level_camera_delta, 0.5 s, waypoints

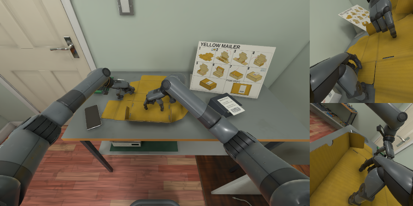R -11 537 471, -3 100 2, -98 -3 18, 53, tips 20 -6 123, 27 83 126, 6 44 74, -13 40 65. L -183 551 588, 12 99 8, -85 15 -51, 25, tips 16 -17 108, 26 -74 109, 6 -44 75, -13 -40 67. Base. Head 0 47. Camera 555, 0 73 69, 100 0 0

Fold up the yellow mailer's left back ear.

R501521498499498498499t497506501i501510500m500500500r500500500 L507503503507501486498t502497499i500500500m500500500r500500500 B500500501
